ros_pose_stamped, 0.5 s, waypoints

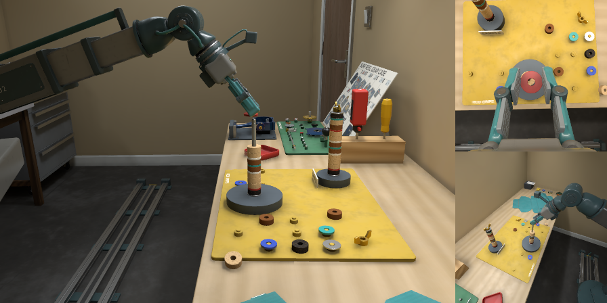R 736 -256 248, 57 -20 -80, -31 -95 1, 29. Base. Camera 448 -1092 424, 25 92 -30, 96 -27 -3
pose: {position: {x: 0.7362, y: -0.2562, z: 0.2481}, orientation: {x: 0.937, y: -0.149, z: 0.311, w: 0.055}}
gripper: {position: 0.0293}
base: {forward: 0.0000, left: 0.0000, turn_left: 0.000}

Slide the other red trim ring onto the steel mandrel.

pose: {position: {x: 0.7461, y: -0.2507, z: 0.2461}, orientation: {x: 0.934, y: -0.161, z: 0.313, w: 0.059}}
gripper: {position: 0.0211}
base: {forward: -0.0001, left: -0.0005, turn_left: 0.000}
